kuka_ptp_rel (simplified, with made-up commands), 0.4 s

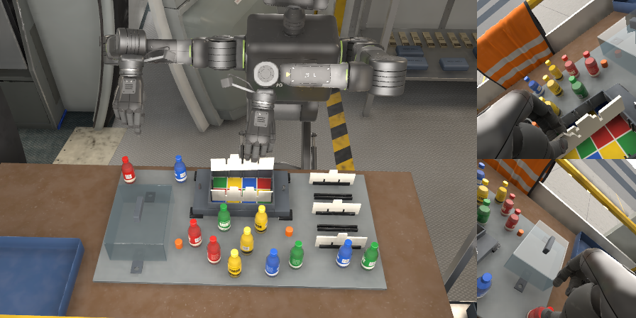R joints 124 90 -78 115 -91 88 -155, 399 -429 214, 6 0 -100, 100 0 6, 20, tips 15 23 125, 15 71 125, 6 44 75, -10 40 66, -22 39 60. L joints 123 3 -91 98 76 -85 98, 447 -126 159, 3 -9 -100, -100 4 -3, 0, tips 15 -38 124, 22 -54 125, 5 -52 124, -10 -40 66, -22 -39 59. Torso joints 204. Base. Camera 1336 -132 1087, -69 -2 -73, -3 100 0

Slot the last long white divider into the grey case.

R: PTP_REL {A1 -0.01, A2 0.11, A3 -0.01, A4 -0.02, A5 0.03, A6 -0.05, A7 -0.10}
R: GRIP(19.7)
L: PTP_REL {A1 -1.70, A2 -0.40, A3 -1.37, A4 1.07, A5 -2.11, A6 0.63, A7 1.79}
